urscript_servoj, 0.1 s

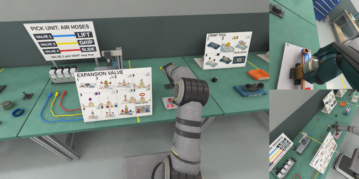R joints 17 40 6 79 -38 79 127, 485 -197 68, 1 0 -100, -56 -83 -1, 29, tips 12 18 104, 18 58 105, 3 59 105. Torso joints 503. Base. Camera 21 150 656, 69 -8 -72, -11 -99 0
servoj([0.2898, 0.7056, 0.1089, 1.3867, -0.6703, 1.3775, 2.2094])
rq_move(164)
set_thumb([0.012, 0.018, 0.104])
set_index([0.018, 0.058, 0.105])
set_middle([0.003, 0.059, 0.105])
set_torso([0.503])
set_base([0.000, 0.000, 0.0000])

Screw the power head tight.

servoj([0.2764, 0.7670, 0.0900, 1.2839, -0.6165, 1.4813, 2.2827])
rq_move(211)
set_thumb([0.014, 0.035, 0.100])
set_index([0.017, 0.048, 0.102])
set_middle([0.003, 0.053, 0.104])
